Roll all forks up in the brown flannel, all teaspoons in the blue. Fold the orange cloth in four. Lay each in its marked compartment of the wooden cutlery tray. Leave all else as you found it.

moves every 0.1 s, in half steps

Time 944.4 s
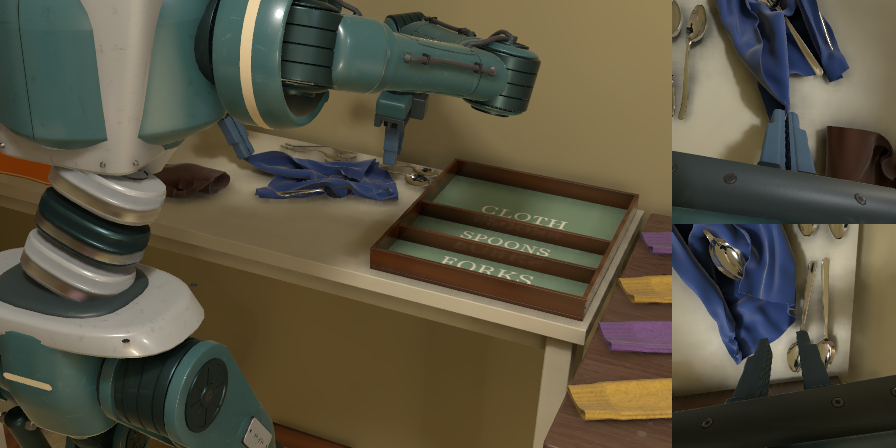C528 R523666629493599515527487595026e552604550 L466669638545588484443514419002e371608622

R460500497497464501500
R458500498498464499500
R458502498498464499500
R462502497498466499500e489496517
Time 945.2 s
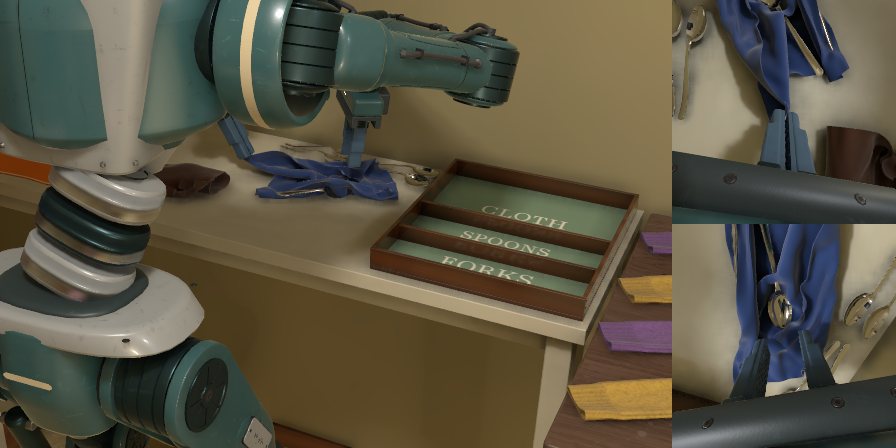C528 R507666628488599508477490597031e546604556 L466669638545588484443514419002e371607622

R479502498500482500500
R486502498500486500500
R489500500500492500500
hold
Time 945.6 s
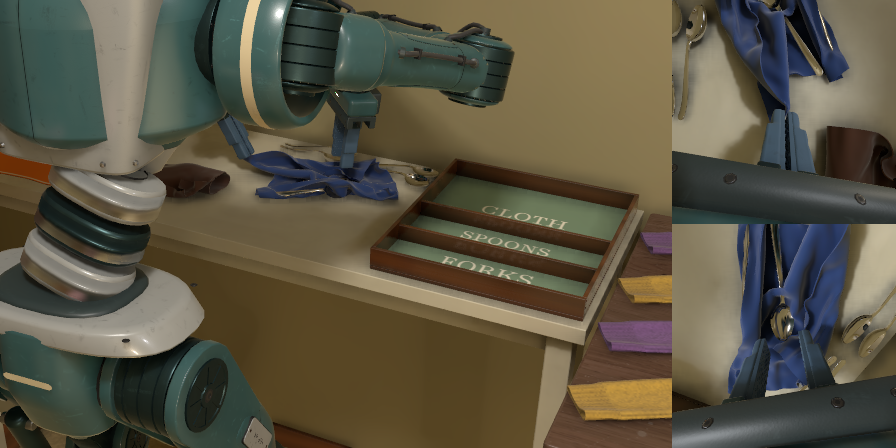C528 R504667628487599507469490594031e545604558 L466669638545588484443514419002e371607622

hold
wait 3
R500500500500498500500
hold
hold
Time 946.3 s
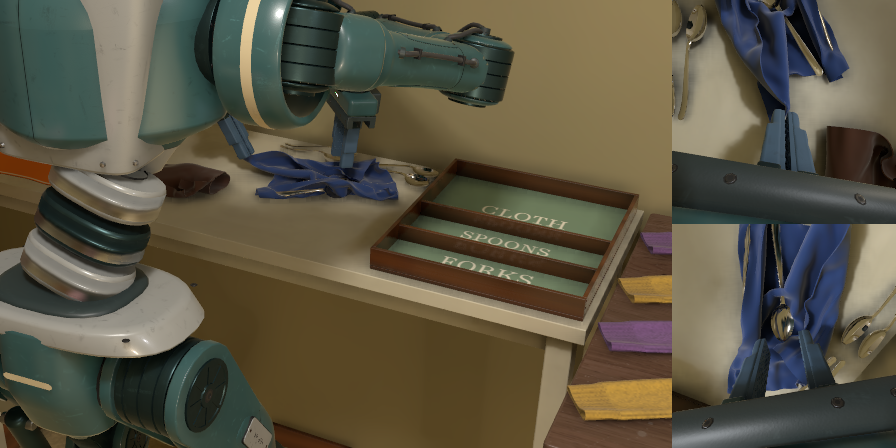C528 R504667628487599506468490594031e545604558 L466669638545588484443514419002e371607622

hold
hold
hold
hold
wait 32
